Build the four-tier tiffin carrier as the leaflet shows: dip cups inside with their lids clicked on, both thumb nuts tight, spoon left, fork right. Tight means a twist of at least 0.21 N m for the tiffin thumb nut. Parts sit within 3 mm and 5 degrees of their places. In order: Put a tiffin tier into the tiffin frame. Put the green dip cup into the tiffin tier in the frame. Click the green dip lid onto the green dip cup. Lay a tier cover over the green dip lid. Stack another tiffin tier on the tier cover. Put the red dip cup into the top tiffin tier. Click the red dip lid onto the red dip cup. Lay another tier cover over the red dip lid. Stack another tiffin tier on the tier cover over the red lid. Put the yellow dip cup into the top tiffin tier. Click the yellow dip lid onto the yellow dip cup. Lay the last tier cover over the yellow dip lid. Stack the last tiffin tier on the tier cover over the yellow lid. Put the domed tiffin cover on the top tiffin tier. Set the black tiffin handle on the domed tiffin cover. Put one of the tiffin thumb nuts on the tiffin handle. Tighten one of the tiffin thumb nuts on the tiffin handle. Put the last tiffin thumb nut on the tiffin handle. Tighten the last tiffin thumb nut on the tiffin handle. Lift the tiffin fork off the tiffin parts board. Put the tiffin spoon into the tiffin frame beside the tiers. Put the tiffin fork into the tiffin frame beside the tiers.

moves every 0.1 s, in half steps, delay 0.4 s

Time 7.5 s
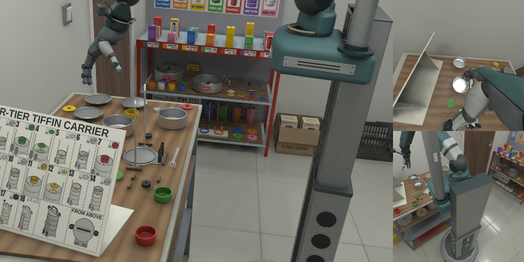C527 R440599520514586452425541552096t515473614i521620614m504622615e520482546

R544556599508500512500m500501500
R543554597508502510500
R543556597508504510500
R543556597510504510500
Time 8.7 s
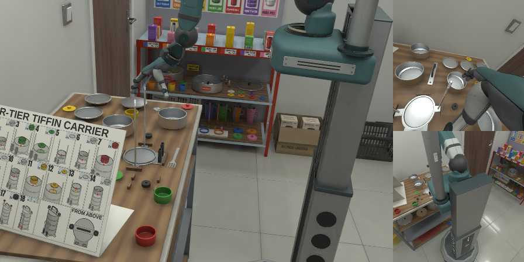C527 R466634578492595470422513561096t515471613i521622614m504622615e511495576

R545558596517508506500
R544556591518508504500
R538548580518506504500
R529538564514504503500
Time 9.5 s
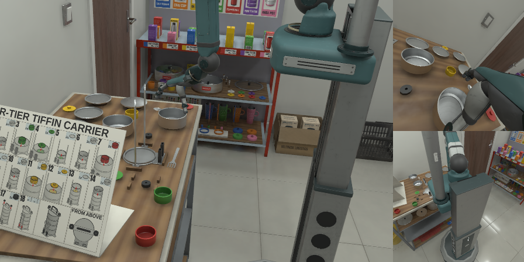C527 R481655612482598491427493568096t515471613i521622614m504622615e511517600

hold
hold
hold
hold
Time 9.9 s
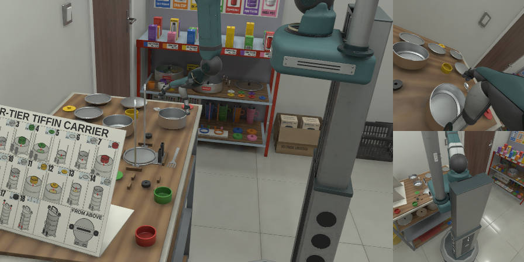C527 R482657616482598494428491569096t515471613i521622614m504622615e512520604

R500520502
R500540502500500498500
R500550502
R500548502
R502538500
R502528500
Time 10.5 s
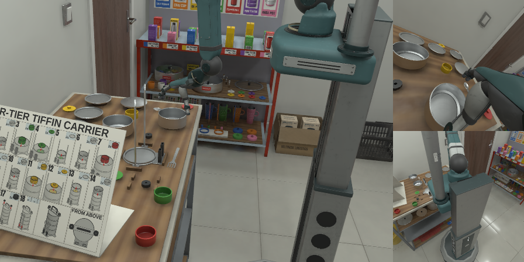C527 R482658616482598494428491569096t515471613i521622614m504622615e512521604

R500514500
hold
hold
Rt500504503i500496504m500495504
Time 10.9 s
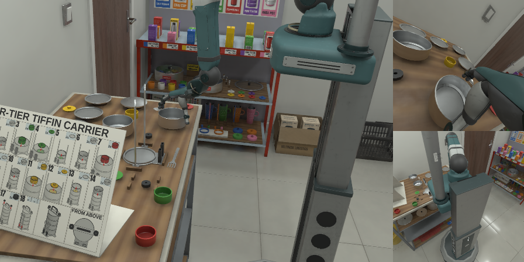C527 R482668616483598494428491569096t515471613i521622614m504622615e511532605

Rt500505503i500496503
Rt500505503i500495504m500495504
Ri500493504m500495503
Rt500497498m500495504
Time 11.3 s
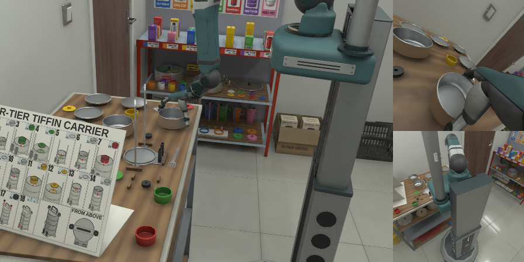C527 R482670616483598494428491569096t515472614i521621614m504622616e511533605

Ri500499500m500495503
Rm500495503
Rm500494503
Rm500494503
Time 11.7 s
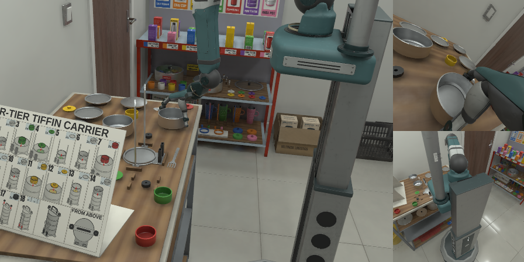C527 R482669616482598494428491569096t515476616i521616618m504616620e511533605

Ri500501500m500495502
Rm500494501
Rt500503502i500498501m500499500
Rt500508504i500495502m500498500
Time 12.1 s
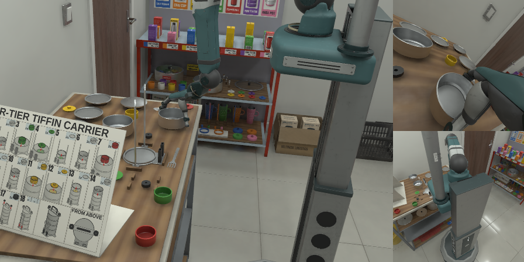C527 R482669616483598494428491569096t515472614i521616618m504609624e511533605

Rt500512505i500492503m500496500
Rm500495501
Rt500508503i500491504m500491501
Ri500491504m500490501
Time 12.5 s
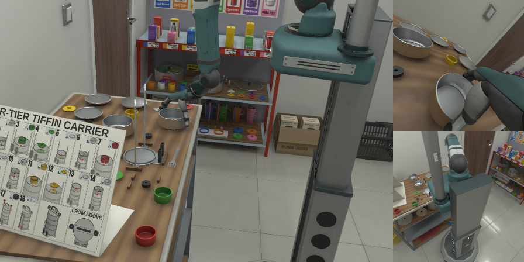C527 R482669616483598494428491569096t515474615i521616618m504606625e511533605

Rt500505502
Ri500491503
R500500500t499504501
R500486498
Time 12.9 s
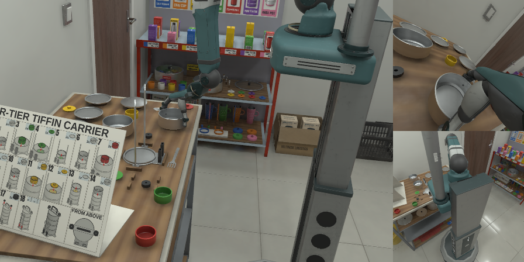C527 R482669616482598494428491569096t515484619i521611621m504604625e511533605

R502468492500498498500
R511448468503490497500
R521436439505482495500
R529436414507476495500t498502501m501491501
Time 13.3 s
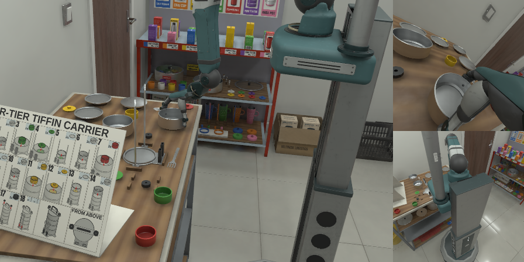C527 R482668616482598494428491569096t516484620i521610621m504603626e511532605

R527442403509472498500
R526446397509468498500
R522448396508466500500
R515450393508464502500
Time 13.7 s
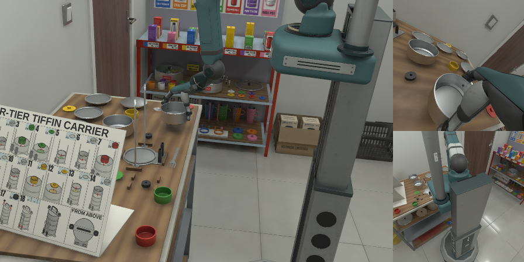C527 R487657606485599495420491560096t516484619i521610621m504603626e509520599

R507452391507462504500
R495456389505462505500
R481466390503464505500
R459488397499470506500
